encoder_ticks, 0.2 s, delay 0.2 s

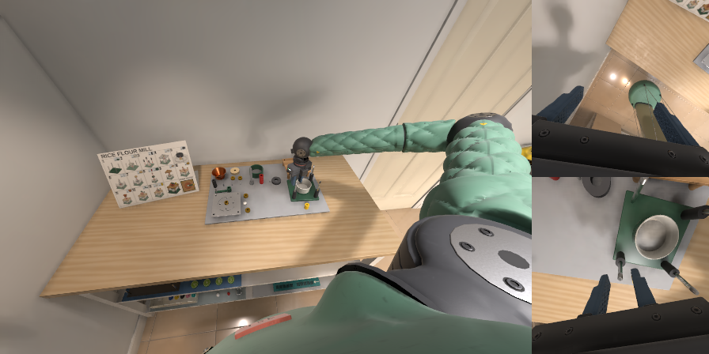R joints 77 73 -102 115 -104 70 -139, 621 -452 160, 0 0 -100, 5 -100 0, 34. L joints -2 113 14 112 115 -92 25, 588 556 633, 0 0 -100, 0 -100 0, 110. Torso joints 909. Base. Head -26 45. Camera 133 -35 811, 63 -31 -71, -44 -90 0
2928,2883,891,3351,866,2841,467,34,2026,3328,2206,3320,3357,1005,2337,110,909,0,0,2048,1750,2556

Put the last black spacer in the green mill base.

2942,2818,920,3331,887,2882,505,38,2022,3330,2207,3318,3358,1007,2336,110,909,0,0,2048,1751,2556
